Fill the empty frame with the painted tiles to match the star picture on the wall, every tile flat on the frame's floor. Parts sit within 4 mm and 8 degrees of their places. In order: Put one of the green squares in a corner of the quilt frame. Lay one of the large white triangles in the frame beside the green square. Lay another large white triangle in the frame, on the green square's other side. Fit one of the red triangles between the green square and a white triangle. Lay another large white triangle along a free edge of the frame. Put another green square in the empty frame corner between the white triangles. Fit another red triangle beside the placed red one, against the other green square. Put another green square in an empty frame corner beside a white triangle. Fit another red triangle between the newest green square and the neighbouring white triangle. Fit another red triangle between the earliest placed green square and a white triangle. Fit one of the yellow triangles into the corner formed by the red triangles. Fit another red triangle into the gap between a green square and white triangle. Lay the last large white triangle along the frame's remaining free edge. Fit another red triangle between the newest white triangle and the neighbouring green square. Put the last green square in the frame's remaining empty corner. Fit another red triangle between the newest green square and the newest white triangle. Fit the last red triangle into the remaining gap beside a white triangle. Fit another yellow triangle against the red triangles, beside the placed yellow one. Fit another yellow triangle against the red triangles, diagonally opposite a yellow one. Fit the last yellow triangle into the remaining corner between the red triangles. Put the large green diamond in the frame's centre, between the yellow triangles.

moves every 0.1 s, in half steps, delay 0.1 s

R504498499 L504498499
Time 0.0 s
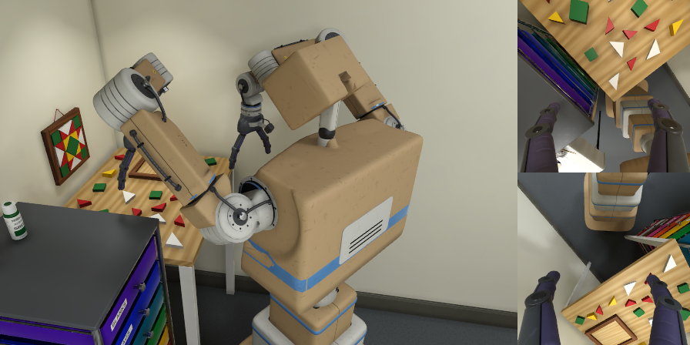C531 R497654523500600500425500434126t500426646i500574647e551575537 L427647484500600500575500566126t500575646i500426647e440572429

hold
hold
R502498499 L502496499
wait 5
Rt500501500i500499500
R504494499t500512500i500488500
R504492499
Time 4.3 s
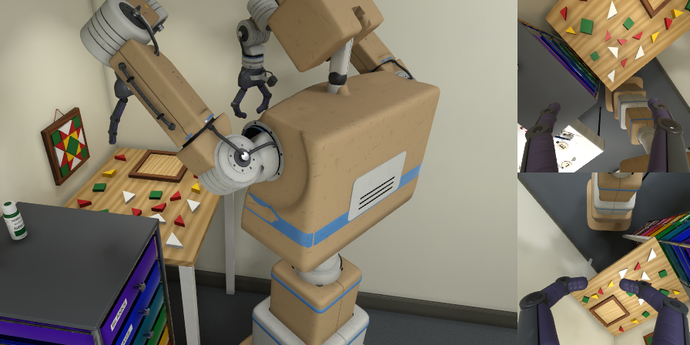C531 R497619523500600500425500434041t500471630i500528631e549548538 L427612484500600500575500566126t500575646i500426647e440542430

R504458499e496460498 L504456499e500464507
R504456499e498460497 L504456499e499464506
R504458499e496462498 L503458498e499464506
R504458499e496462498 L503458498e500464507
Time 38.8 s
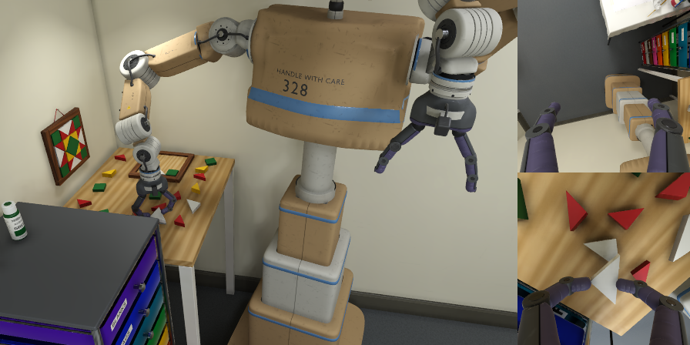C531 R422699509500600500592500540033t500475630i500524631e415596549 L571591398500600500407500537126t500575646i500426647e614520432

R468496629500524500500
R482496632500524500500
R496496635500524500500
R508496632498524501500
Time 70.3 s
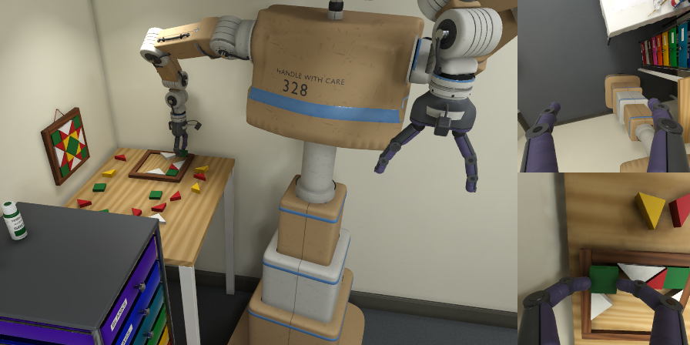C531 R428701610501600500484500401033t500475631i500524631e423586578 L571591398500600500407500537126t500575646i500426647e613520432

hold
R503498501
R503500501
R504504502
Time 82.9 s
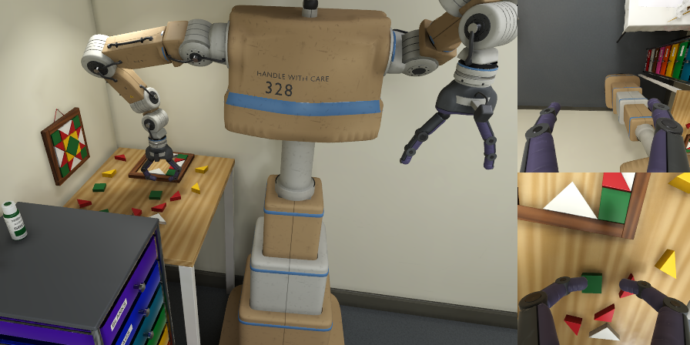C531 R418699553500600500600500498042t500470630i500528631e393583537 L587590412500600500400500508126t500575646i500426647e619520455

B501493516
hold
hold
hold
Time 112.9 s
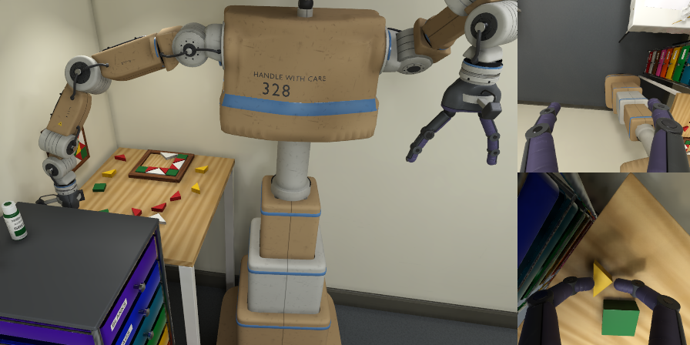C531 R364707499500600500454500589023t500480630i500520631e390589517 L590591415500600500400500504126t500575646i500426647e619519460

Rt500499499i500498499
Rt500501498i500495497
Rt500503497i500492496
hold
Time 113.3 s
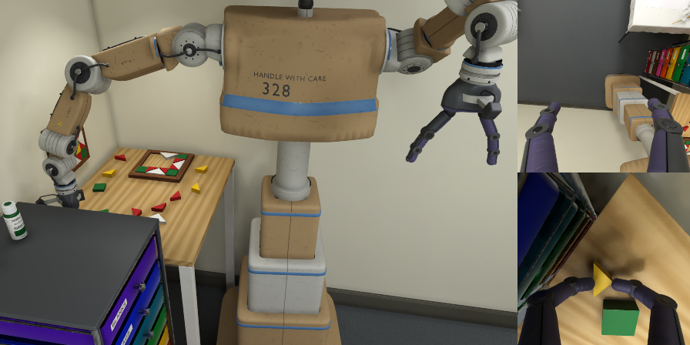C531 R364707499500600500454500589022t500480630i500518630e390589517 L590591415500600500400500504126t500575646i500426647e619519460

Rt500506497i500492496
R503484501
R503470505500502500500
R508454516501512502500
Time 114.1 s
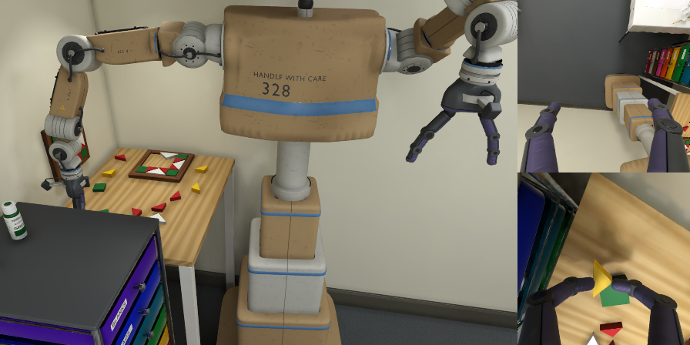C531 R368697507500600501480499598022t500480630i500518630e387575518 L590591415500600500400500504126t500575646i500426647e619519460

R561494603499596498500
R561498603500598500500
R562498605500598500500
R562496605498596501500
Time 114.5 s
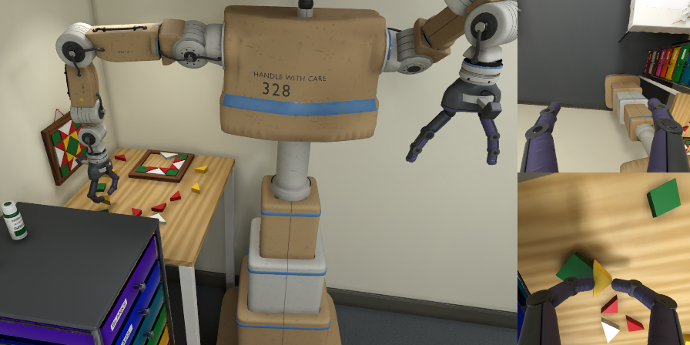C531 R381696528500600500548500588022t500480630i500518630e386570519 L590591415500600500400500504126t500575646i500426647e619519460

R564496604498598501500
R562498605500598500500
R562498605500598500500
R561498603498596501500
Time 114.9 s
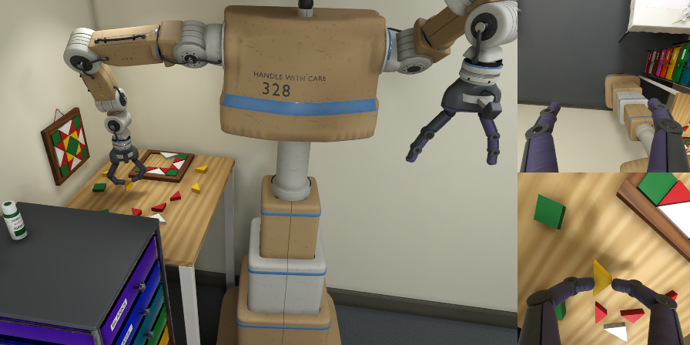C531 R394696550500600501594500535022t500480630i500518630e387576524 L590591415500600500400500504126t500575646i500426647e619520460

R562498605498596501500
R562498605500598500500
R562498605500598500500
R559504597498590501500e539546570
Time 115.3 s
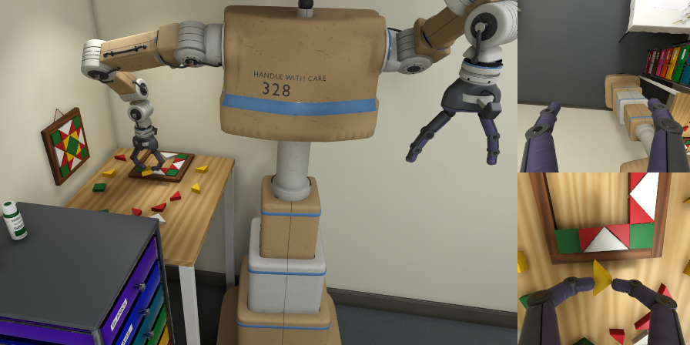C531 R406696572500600500594500465022t500480630i500518630e391586536 L590591415500600500400500504126t500575646i500426647e619520460

R555510591498584501500
R540512565500562500500
R525508541501538502500
R513506520501518502500
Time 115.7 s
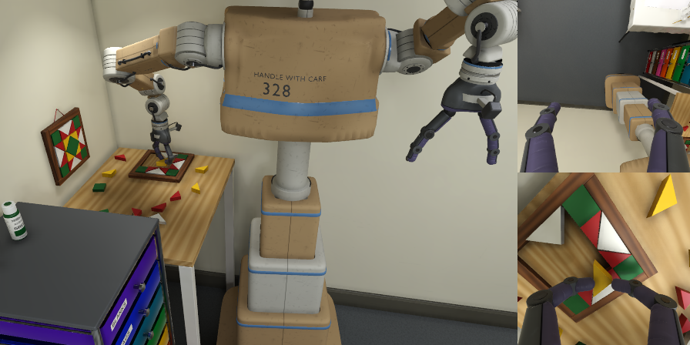C531 R416699589500600500562499422022t500480630i500518630e399594550 L590591415500600500400500504126t500575646i500426647e619520460

hold
hold
R503498501500500500500
hold
R501498502
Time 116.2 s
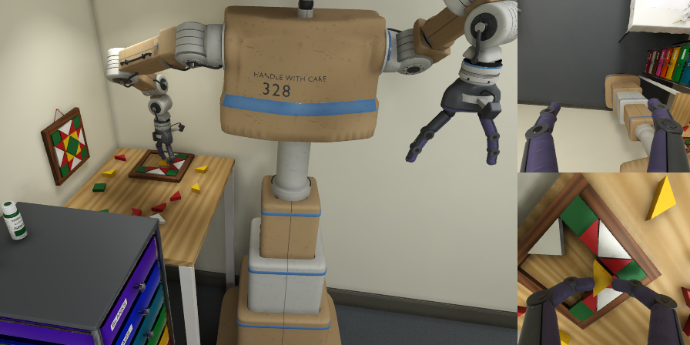C531 R417699590500600500559500419022t500480630i500518630e401595553 L590591415500600500400500504126t500575646i500426647e618520460

R502500499
R502504499
R502508499
R503508501
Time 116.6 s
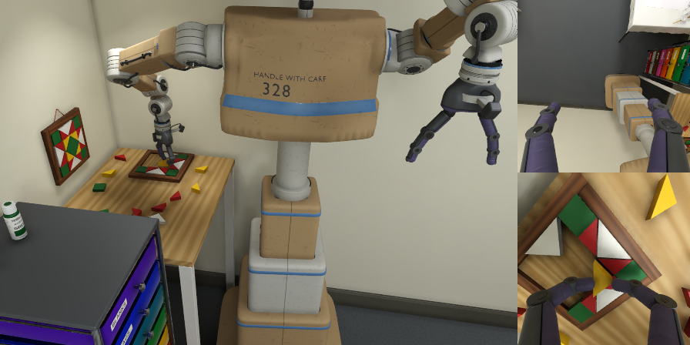C531 R417700590500600500559500419022t500480630i500518630e401595552 L590591415500600500400500504126t500575646i500426647e619520460

R504508502
R504508502
R503508501
R503510498
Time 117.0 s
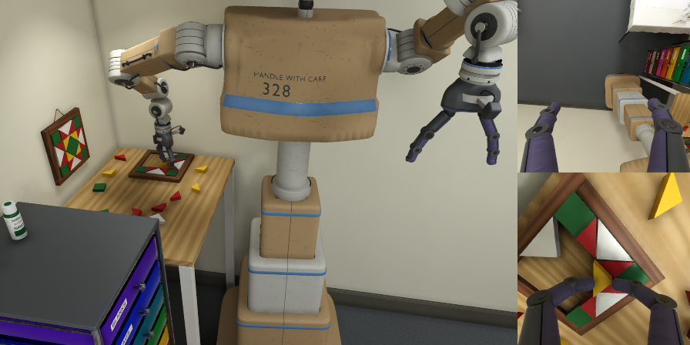C531 R417702590500600500559500419022t500480630i500518630e402596553 L590591415500600500400500504126t500575646i500426647e619520460

R503508498
R502506499
hold
hold
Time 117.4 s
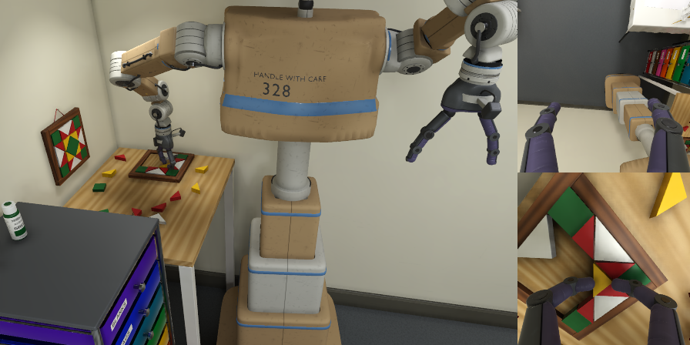C531 R417705590500600500558500419022t500480630i500518630e403597553 L590591415500600500400500504126t500575646i500426647e619520460

hold
Rt500503499i500496499
Rt500500501i500499500
Rt500498500i500502500
Rt500495500i500504500
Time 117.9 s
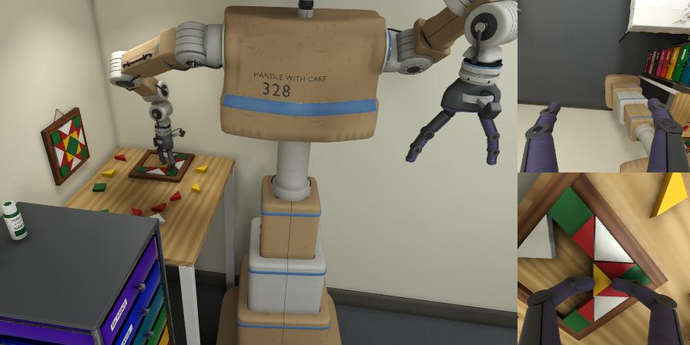C531 R417705590500600500558500419022t500480631i500518631e403597553 L590591415500600500400500504126t500575646i500426647e619520460

Rt500496500i500505500
Rt500498500
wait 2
Rt500501500
R504496502
R504490502
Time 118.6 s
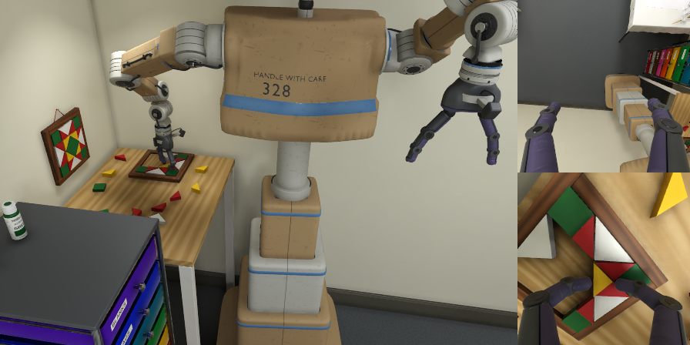C531 R417705590500600500559500419030t500476630i500523631e403597553 L590591415500600500400500504126t500575646i500426647e619520460

R503478501
R503468493
R506464480
R511468455500496500500
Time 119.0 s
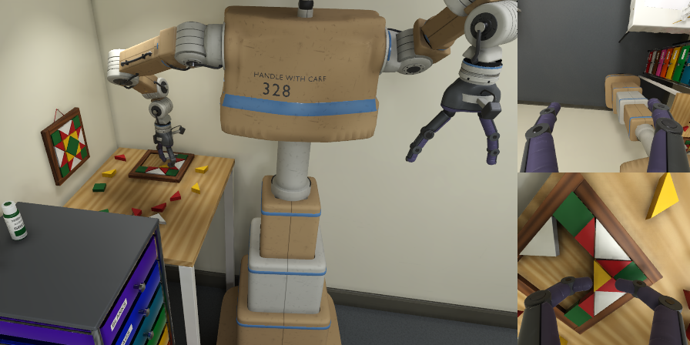C531 R417701589500600500558500419030t500477630i500523631e401595552 L590591415500600500400500504126t500575646i500426647e619520460

R518482421500490500500
R504494401500488500500
R476498398499486498500
R462498398499486498500
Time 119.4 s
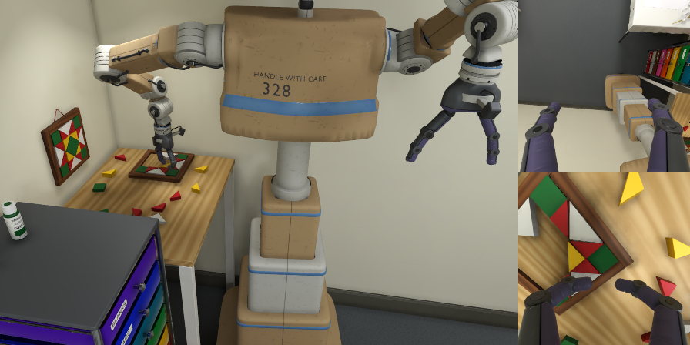C531 R419697574499600501563501422030t500477630i500523631e395590543 L590591415500600500400500504126t500575646i500426647e619520460

R467500388499486498500
R479498385499488498500
R488498383500488500500
R494498379500486500500
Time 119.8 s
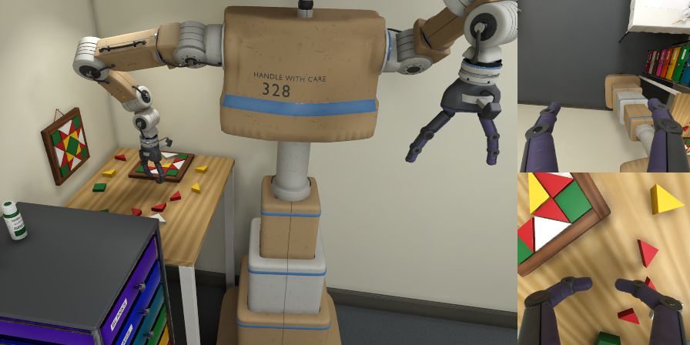C531 R412697551500600500570500429030t500477630i500523631e389582529 L590591415500600500400500504126t500575646i500426647e619520460

R503498381500486500500
R512496380499486498500
R525496383499486498500
R540498390500488500500
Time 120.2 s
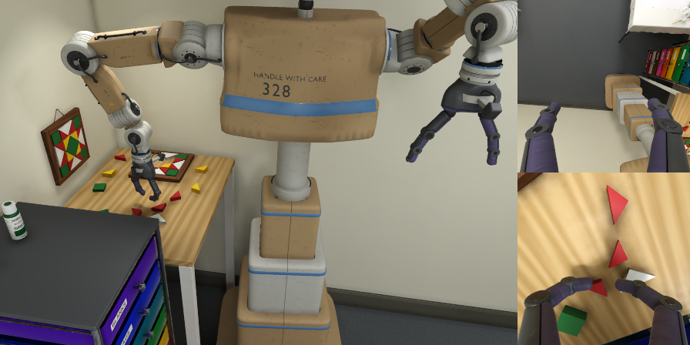C531 R413697525500600500577500436030t500477630i500523631e387576521 L590591415500600500400500504126t500575646i500426647e619520460

R558498395502488499500
R572498409502486499500
R581498427501486502500
R575502450501490502500
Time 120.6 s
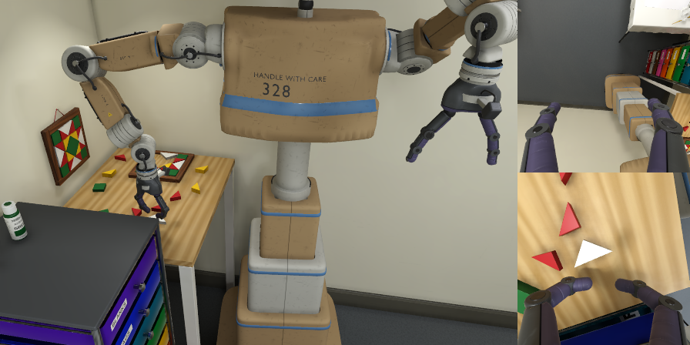C531 R424697502501600500583499444030t500477630i500523631e388584519 L590591415500600500400500504126t500575646i500426647e619520461

R556506473500492500500e522560476
R534506490
R514502500
R505500504
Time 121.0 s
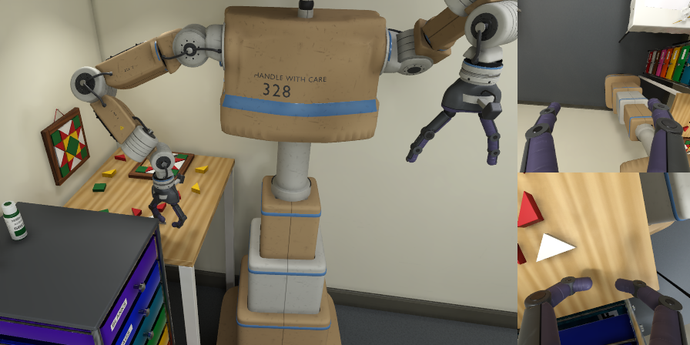C531 R436698494500600499586499449030t500477630i500523631e392597515 L590591415500600500400500504126t500575646i500426647e619520461

hold
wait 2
B500500499
B497501489
B491503472
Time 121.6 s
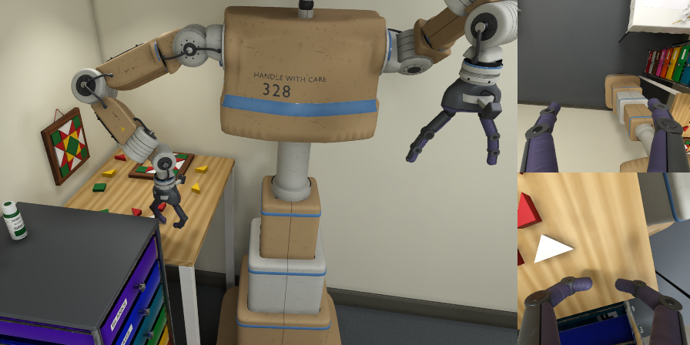C531 R436699494500600500586499449030t500477630i500523631e392598515 L590591415500600500400500504126t500575646i500426647e619520460

B486505457
B484507447
B484507445
B486506454
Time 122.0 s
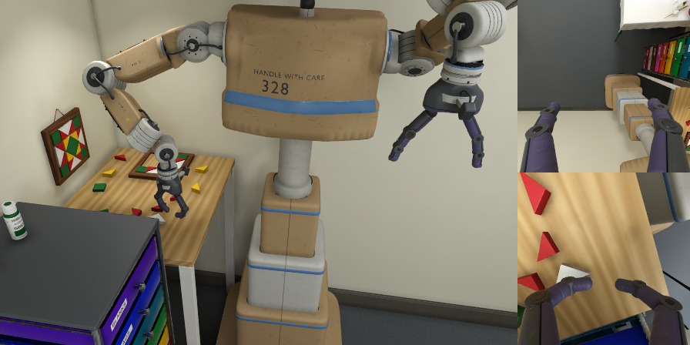C531 R436699510500600500580499439030t500477630i500523631e395597535 L580590414500600500401500515126t500575646i500426647e614520456

B491504471
B496501485
B501497483
B505494469
